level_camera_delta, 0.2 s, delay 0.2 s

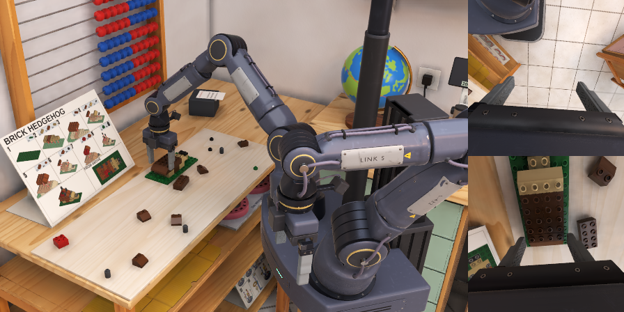R -233 957 1606, 0 100 0, 87 1 -49, 72. L 118 683 805, 0 100 0, 26 0 -97, 110. Base. Camera 1021, 1 50 87, 100 -1 0

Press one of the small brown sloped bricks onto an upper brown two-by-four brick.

R535477528499531499475 L500500500500500500500 B500500500
